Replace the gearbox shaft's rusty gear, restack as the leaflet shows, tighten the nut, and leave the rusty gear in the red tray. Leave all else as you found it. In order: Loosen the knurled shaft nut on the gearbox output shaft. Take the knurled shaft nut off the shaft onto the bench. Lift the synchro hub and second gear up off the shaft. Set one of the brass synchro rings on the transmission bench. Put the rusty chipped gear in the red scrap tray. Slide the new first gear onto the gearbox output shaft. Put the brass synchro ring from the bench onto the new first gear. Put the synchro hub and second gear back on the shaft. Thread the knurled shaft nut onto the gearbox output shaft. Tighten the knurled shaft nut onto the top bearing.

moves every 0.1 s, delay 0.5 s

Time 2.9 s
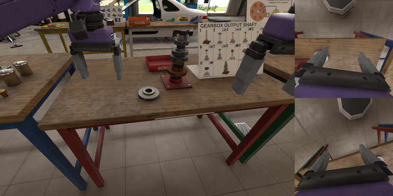C538 R562537306500600500400500504094e610524251 L468546337500600500400500504094e418520276

hold
R500499500 L500499500
R500495500e500495500 L500495500e500495500
R500490500e500490500 L500490500e500490500
R500484500e500484500 L500484500e499484500
R500479500e500479500 L500479500e500479500
R500473500e499474499 L500473500e501475500
R500468500e497470498 L500468500e503471499
R500467499e497469498 L500467499e503470499
R500468499e497470498 L500468499e502471499
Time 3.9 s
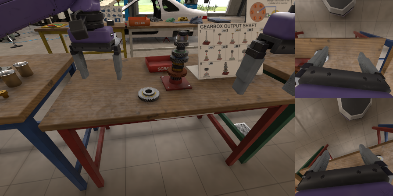C538 R562537306500600500400500504094e610524251 L468545337500600500400500504094e418520276

R500471500e499471499 L500471500e501472499
R500472500e499472500 L500472500e500472500
R500474500e501473501 L500474500e499473500
R500473500e501473500 L500473500e500473500
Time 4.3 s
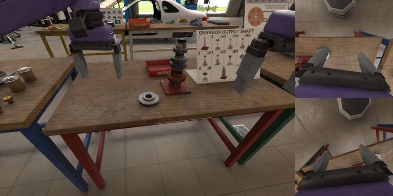C538 R562536306500600500400500504094e609524250 L468544337500600500400500504094e419521276

R500474500e501474501 L500473500e499473500
R500472500e500472500 L500472500e500472500
R500471500e500471500 L500471500e500472500
R500472500e500472500 L500472500e500472500
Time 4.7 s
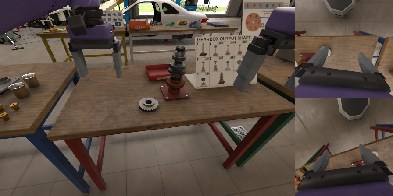C538 R562535306500600500400500504094e609523250 L468544337500600500400500504094e419520275

R500471500e499472500 L500472500e500472500
R500473500e500473500 L500473500e500473500
R500474500e501474500 L500474500e499473500
R500474500e501473500 L500473500e499473500
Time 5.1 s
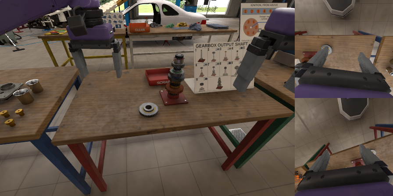C538 R562535306500600500400500504094e609524250 L468544337500600500400500504094e419520275

R500473500e501473500 L500473500e499472500
R500471500e500471500 L500471500e500471500
R500470499e500471500 L500470500e500471500
R500470499e500471500 L500470500e500471500
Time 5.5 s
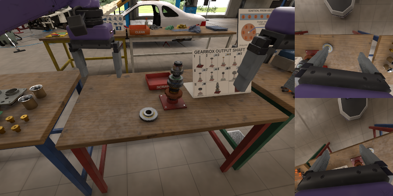C538 R562535306500600500400500504094e609523250 L468544337500600500400500504094e419520275

R500471500e500471500 L500471499e500471500
R500472500e500472500 L500472500e500472500
R500473500e500473500 L500473500e499472500
R500474500e501474501 L500474500e499473500
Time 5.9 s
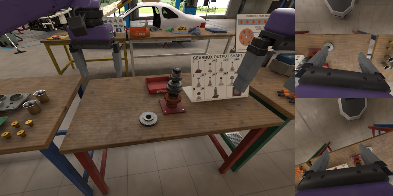C538 R562535306500600500400500504094e609524250 L468544337500600500400500504094e419521276

R500477500e503476502 L500478500e497474501
R500482500e504480503 L500482500e496478501
R500488500e503487502 L500488500e497485501
hold
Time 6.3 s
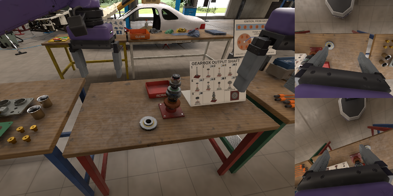C538 R562535306500600500400500504094e609524250 L468544337500600500400500504094e419520276

hold
hold
hold
hold
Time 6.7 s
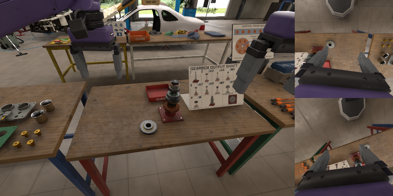C538 R562537306500600500400500504094e610524251 L468545337500600500400500504094e419521276

L502501498499501498500
L505502497498503496500
L509504494497505493500e495501499
L512506492495506489500e494501498
L516507489494508486500e491502498
L520506487493510482500e488504498
